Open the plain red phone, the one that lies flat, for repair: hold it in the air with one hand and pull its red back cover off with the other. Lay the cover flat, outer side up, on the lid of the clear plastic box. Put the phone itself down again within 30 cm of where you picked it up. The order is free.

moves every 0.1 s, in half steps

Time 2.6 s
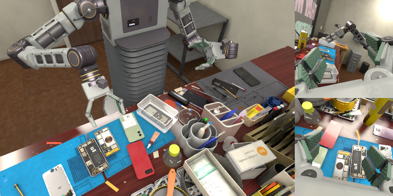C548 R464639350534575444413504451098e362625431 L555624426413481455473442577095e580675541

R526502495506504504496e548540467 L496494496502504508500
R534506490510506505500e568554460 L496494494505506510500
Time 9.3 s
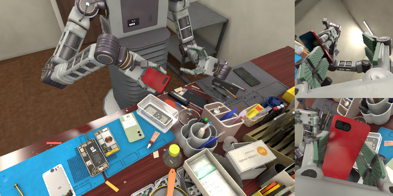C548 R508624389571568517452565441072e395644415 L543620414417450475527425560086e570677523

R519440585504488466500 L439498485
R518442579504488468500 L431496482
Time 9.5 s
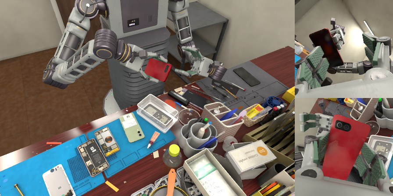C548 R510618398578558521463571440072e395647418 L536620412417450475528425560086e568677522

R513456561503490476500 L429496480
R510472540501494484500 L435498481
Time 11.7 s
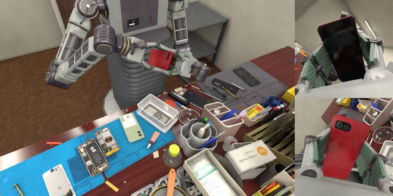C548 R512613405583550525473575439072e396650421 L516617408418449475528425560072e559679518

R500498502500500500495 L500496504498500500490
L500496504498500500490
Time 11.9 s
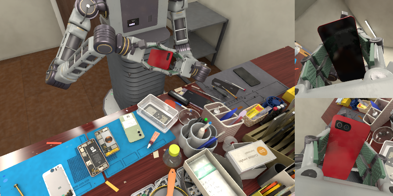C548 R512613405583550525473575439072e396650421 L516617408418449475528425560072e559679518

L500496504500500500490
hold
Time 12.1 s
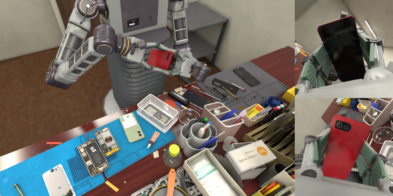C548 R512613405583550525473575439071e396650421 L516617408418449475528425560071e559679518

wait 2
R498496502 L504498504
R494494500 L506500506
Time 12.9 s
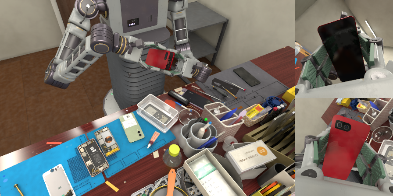C548 R510612404583550525473575439071e394650421 L519618409417449475528425560071e560679519

R494494502 L508500504
R494494502 L508500504
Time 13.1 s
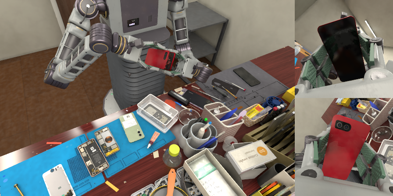C548 R509611404583550525473575439071e394650421 L519618409417449475528425560071e560679519

R494494502 L506500506
R494492500 L508500506
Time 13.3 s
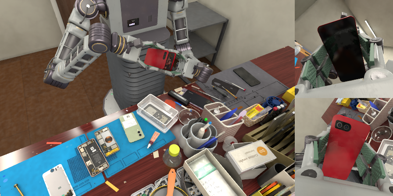C548 R508611404583550525473575439071e393650421 L520619409417449475528425560071e561679519

R490488499 L516500507
R484484497500500500490e500500500 L529500510
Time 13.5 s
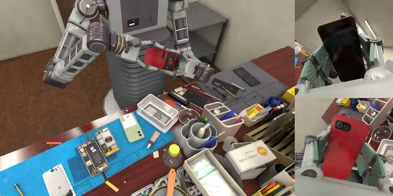C548 R507610403583550525473575439071e393649421 L522619409417449475528425560071e561679520

R476482495 L553498519
R474482495 L572496526
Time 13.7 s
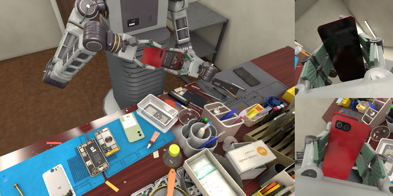C548 R504608402583550525473575440071e393649421 L528619411417449475528425560071e563678521

R484486499 L572496526
L555496521
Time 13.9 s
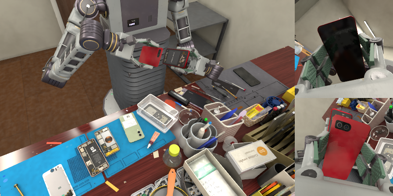C548 R503607402583550525473575440071e391648421 L535619414417450475528425560071e567678524

R500498502 L531496510
hold
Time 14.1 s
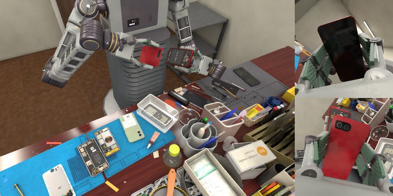C548 R503608402583550525473575440071e391648421 L538619414417449475528425560071e568678524

L500496502
hold
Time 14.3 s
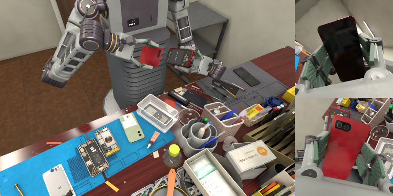C548 R503608402583550525473575440071e391648421 L538619414417449475528425560071e568677524

hold
R504506500498500504500
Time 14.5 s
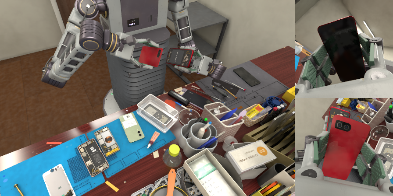C548 R503608402583550525473575440071e391648421 L538619414417449475528425560071e568678524

R506516496497500512500
R509532489493500520500
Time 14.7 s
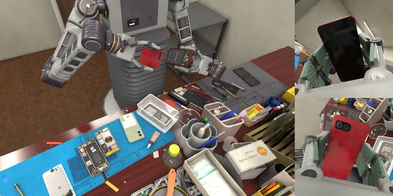C548 R503610401580555524469572438071e392647420 L538619414418449475528425560071e568678524

R513546485490500529500
R517554483488500535500
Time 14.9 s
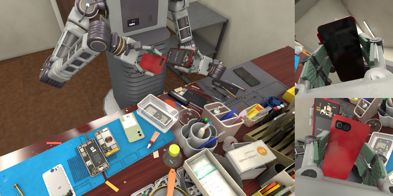C548 R505616399573565522461566436071e392644418 L538619414417449475528425560071e568678524

R517556481488500537500
R517556481488500537500e536476466
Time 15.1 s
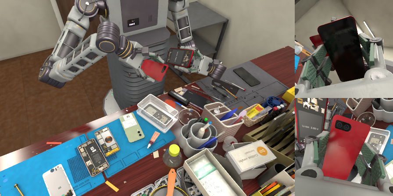C548 R506621397566572520455560434071e395641414 L538619414418449475528425560071e568678524

R517556481488500537500e542482470
R517556481488500537500e545484472
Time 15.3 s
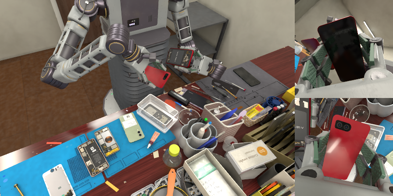C548 R509629394553583516446548431071e399639411 L538619414418449475528425560071e568678524

R515556483488498535500e545480474
R517556483488498535500e536466470
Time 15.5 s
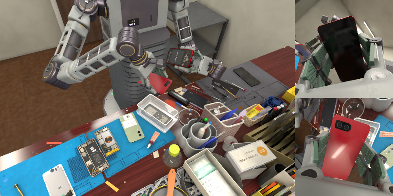C548 R510635392542590513441538429071e403637408 L538619414418449475528425560071e568678524

R517554481488500535500e530452466
R515556481486500537500e532442464
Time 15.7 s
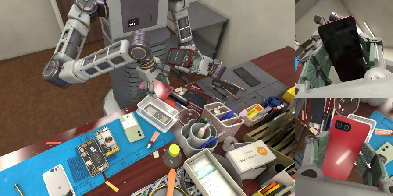C548 R512642390529595509437526427071e406632404 L538619414418449475528425560071e568678524

R515556481488500535500e536444468
R515556481488500535500e543448472
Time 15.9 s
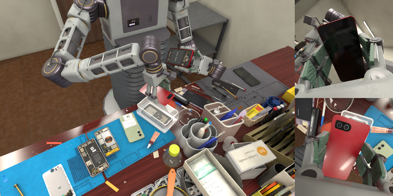C548 R514648388516599505434515426071e410626401 L538619414418449475528425560071e568678524

R513556481490500533500e547464479
R509558487491498525500e540488490
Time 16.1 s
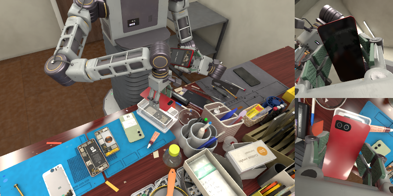C548 R515654386505600502433504426071e415622399 L538619414418449475528425560071e568678524

R508560494495498514500
R504556500496500506500
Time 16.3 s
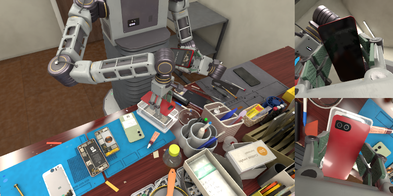C548 R516661385500600500434500425071e418622398 L538619414418449475528425560071e568678524

R500546502
R498532502
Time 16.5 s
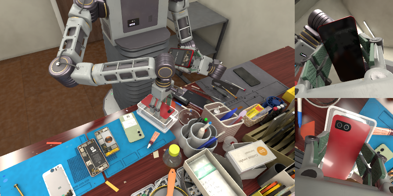C548 R516666385500600500433500425071e418624399 L538619414418449475528425560071e568678524

R498520502
R500512502
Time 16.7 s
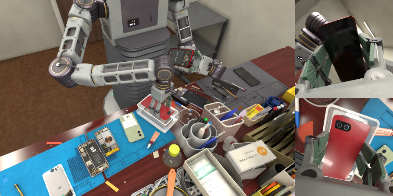C548 R516668385500600500433500425071e417625399 L538619414418449475528425560071e568678524

R500506502
hold
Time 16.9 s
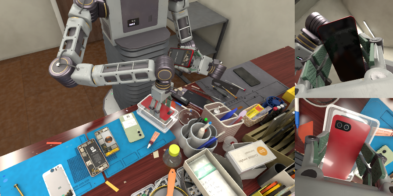C548 R516668385500600499433500425071e417625399 L538619415417449475528425560071e568678524

hold
R498504502500500500511
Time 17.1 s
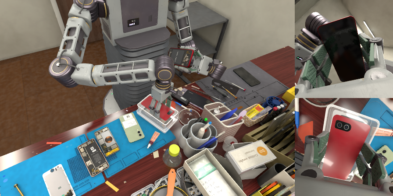C548 R516668385500600499433500425071e418625399 L538619414418449475528425560071e568678524

hold
hold
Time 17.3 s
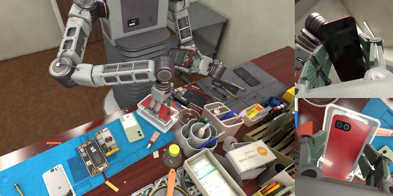C548 R516668385500600499433499425082e417625400 L538619414418449475528425560071e568678524

R500500502
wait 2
R500486502
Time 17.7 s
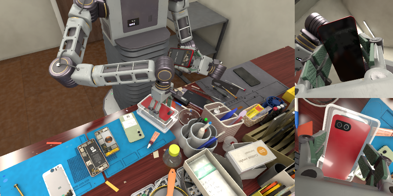C548 R516668385500600499433499425082e417625400 L538619414418449475528425560071e568678524

R498470502
R498446506502500496500
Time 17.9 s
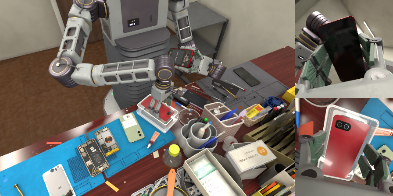C548 R516666385500600500433500425082e418624399 L538619414418449475528425560071e568678524

R495430510503500490500
R489426521507500482500
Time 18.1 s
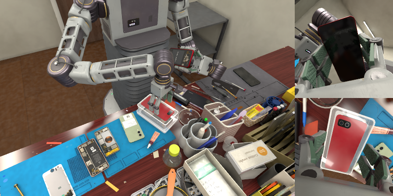C548 R516659386503600501433503425082e416623399 L538619414418449475528425560071e568678524

R482434531509500474500
R478438537510500467500
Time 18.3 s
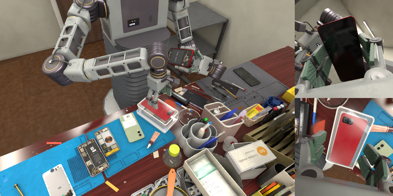C548 R514652389512599503434511426082e411622399 L538619414418449475528425560071e568678524

R478440539512500463500
R478440539514502461500
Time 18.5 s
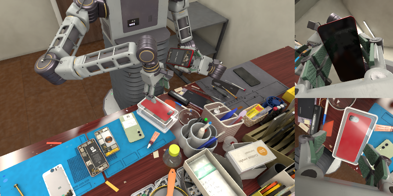C548 R512646392525596507436522426082e403622402 L538619414417449475528425560071e568678524

R480440541514502461500
R482440541514500463500
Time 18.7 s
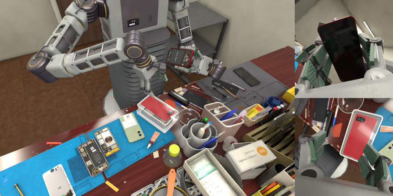C548 R509640396539591511440535428082e394622405 L538619414417449475528425560071e568678524

R488440543514500463500
R498440544514500463500
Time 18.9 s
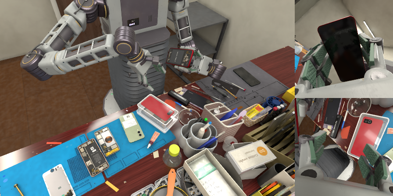C548 R508634401550585515445545430082e387622408 L538619414417449475528425560071e568678524

R509440550514500461503
R519440553512500461500
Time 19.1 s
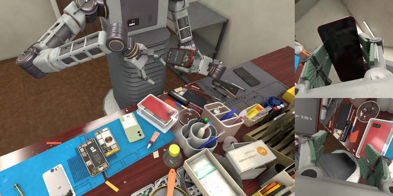C548 R508629404559579518450553432082e382622411 L538619414417449475528425560071e568678524

R523440553512502463500
R527444551512502465500
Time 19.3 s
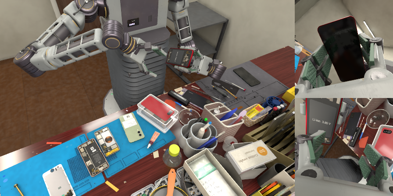C548 R511622411571567521459564435085e378622414 L538619414417449475528425560071e568678524

R531452548512500467500
R538476542509500475500
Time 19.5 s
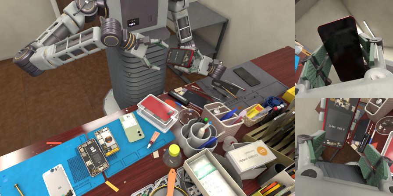C548 R514617416579557524467571438085e377623415 L538619414417449475528425560071e568678524

R544498534505500486500
R541510522502500492500
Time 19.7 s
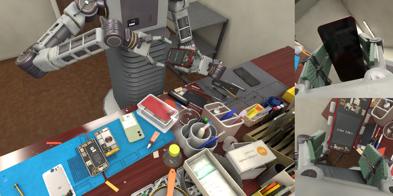C548 R518617419582552525471574440085e379626415 L538619414417449475528425560071e568678524

R531510512
R514506507500500500500
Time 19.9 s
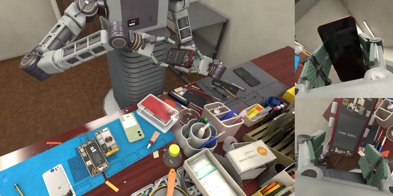C548 R521618420583551525473575440085e382628414 L538619414418449475528425560071e568678524

hold
hold
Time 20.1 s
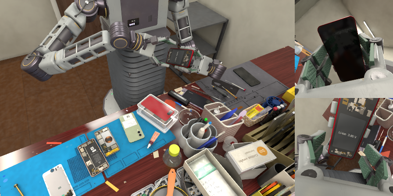C548 R522618421582551525472575440085e383629413 L538619414417449475528425560071e568678524

R504502504
R510506503500500500496
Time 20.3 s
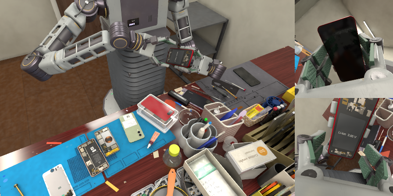C548 R522619421582551525472575440085e383629413 L538619414417449475528425560071e568678524

R518508505
R520510507
